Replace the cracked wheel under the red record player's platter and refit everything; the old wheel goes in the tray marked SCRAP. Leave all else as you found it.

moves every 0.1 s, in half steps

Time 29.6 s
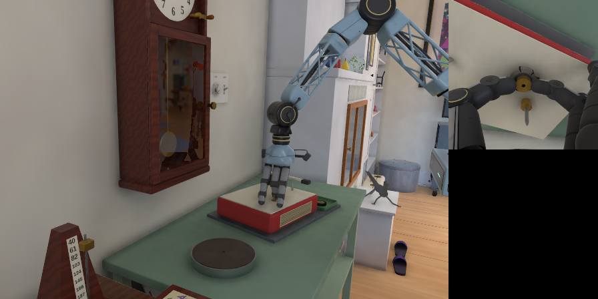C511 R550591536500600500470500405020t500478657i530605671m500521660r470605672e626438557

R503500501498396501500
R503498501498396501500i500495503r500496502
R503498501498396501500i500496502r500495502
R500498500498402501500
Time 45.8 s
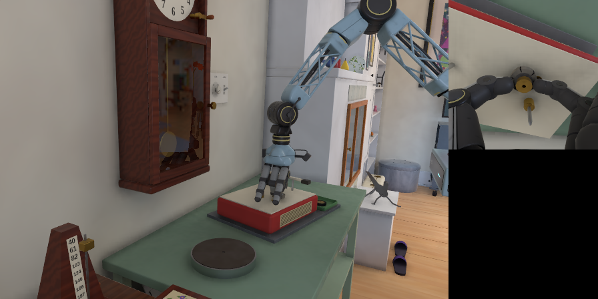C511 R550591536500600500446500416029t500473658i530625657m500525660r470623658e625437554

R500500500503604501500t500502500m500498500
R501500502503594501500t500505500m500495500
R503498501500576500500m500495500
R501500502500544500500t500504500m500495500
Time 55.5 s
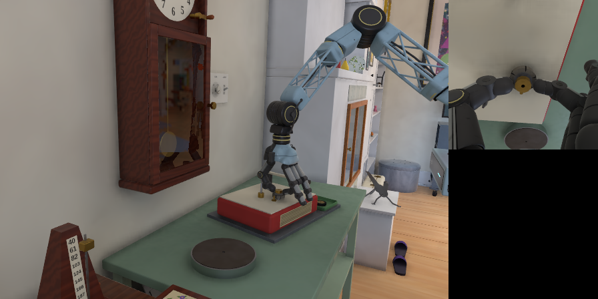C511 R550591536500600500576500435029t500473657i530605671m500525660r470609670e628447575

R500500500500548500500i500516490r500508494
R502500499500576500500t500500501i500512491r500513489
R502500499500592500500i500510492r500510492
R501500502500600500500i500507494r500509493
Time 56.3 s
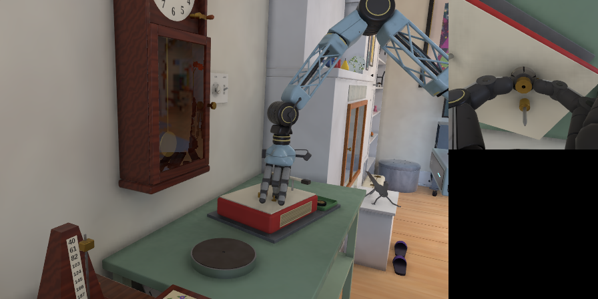C511 R550591536500600500457500410029t500473658i530625657m500525660r470623658e626438557

R502500499500606500500
R502500499500604500500t500501500m500499501
R500498500502596499500t500505500m500496501
R500498500502582499500m500495500e493490447
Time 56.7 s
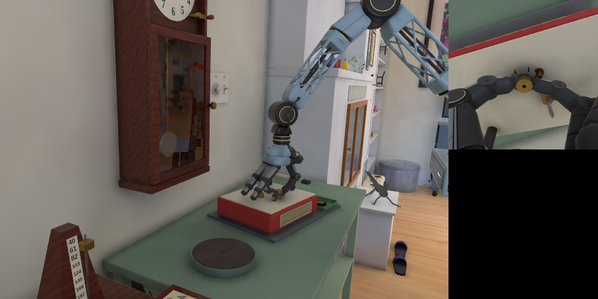C511 R550591536500600500408500460025t500475658i530625657m500523661r470623658e625435547

R500500500502552499500m500495500
Rt500503500m500498500
R501500502500502500500t500503500m500500499
R501500502500496500500t500499499m500497498
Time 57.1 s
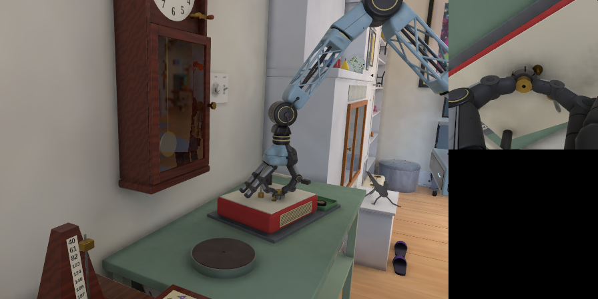C511 R550591536500600500403500475021t500478658i530625657m500522660r470623658e624435542

R500500500500470500500t500501498i500496503m500493497r500499500
R500500500498440501500t500503497i500493506m500489495r500495504
R503500501498414501500i500493506r500492507
R503498501498400501500t500505498i500492506m500490496r500493506
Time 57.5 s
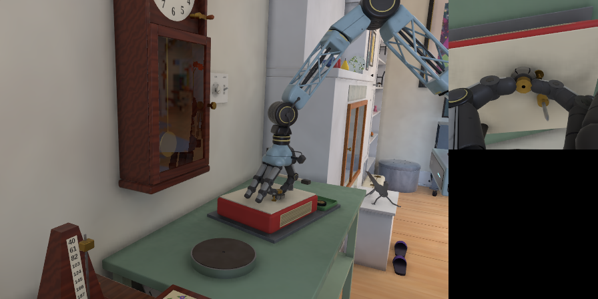C511 R550591536500600500424500435019t500478657i530618662m500520660r470615665e625436548

R502498499498394501500i500492506r500494504
R501498502498392501500i500492506r500495504
R502498499500394500500i500492505r500497502
R500498500500396500500i500492505
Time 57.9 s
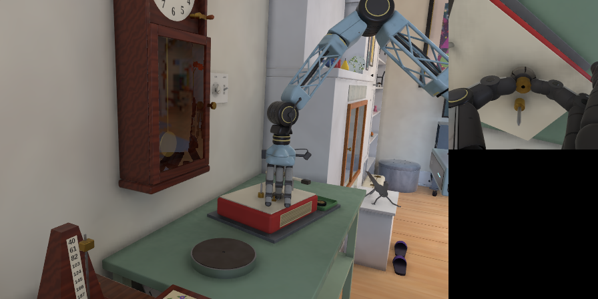C511 R550591536500600500490500400018t500478657i530608669m500519660r470608670e626439559

R500498500498398501500i500492505
R500498500498398501500i500492505r500499501
R502498499498402501500i500492504r500498501
R500498500498410501500i500495502r500499500
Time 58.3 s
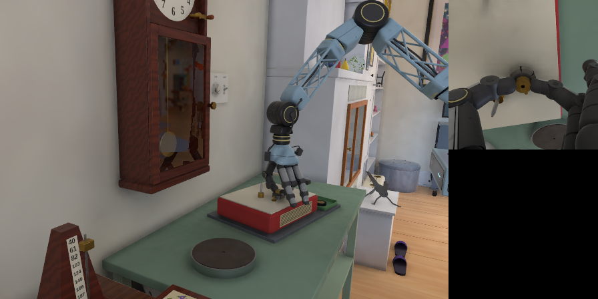C511 R550591536500600500558500419018t500478657i530599675m500519660r470605672e627444570

R500498500498430501500t500503498i500499500m500494497r500501499
R500498500500462500500t500501500i500504498m500499500
Rt500499500m500501500
hold
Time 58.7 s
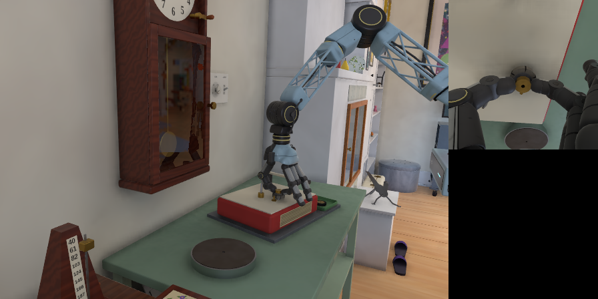C511 R550591536500600500576500435021t500477658i530601673m500521661r470603673e628447575

R500500500500514500500t500499499m500501499r500505497
R500500500500542500500t500499499m500501499
R500500500500570500500t500496500m500504500
R502500499500588500500t500496500m500504500
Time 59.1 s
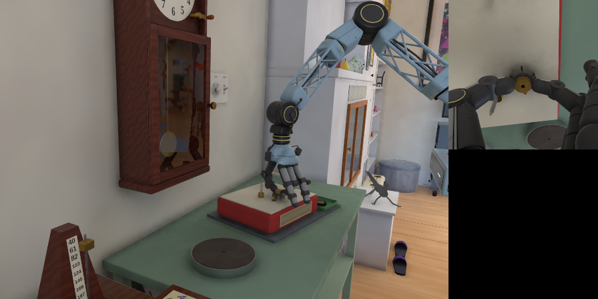C511 R550591536500600500550500413026t500474657i530601673m500523660r470608671e628444571

R501500502502598499500t500498500m500503500
R501500502502602499500i500511494r500507495
R500498500502602499500i500516490
R502498499502604499500t500500501i500515489r500512490
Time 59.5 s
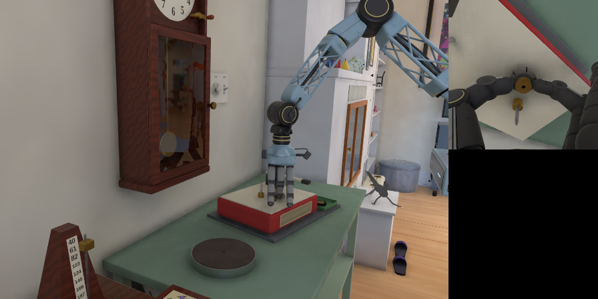C511 R550591536500600500479500402029t500473657i530613666m500525660r470613667e626439560

R500500500502606499500i500510492
R500500500500606500500i500509493r500509492
R501500502500604500500t500501500i500507494m500499500r500509492
R503498501502598499500t500504500m500495500r500509492
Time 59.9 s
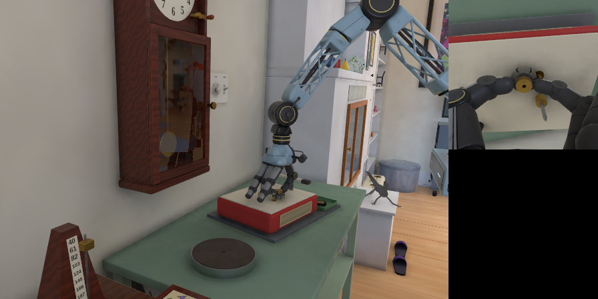C511 R550591536500600499417500444028t500473658i530623658m500525660r470618663e625436550

R500500500502586499500t500505500
R499500498502558499500m500495500
R501500502t500503500m500501499
R500500500500504500500t500499499i500499501m500497498r500504496
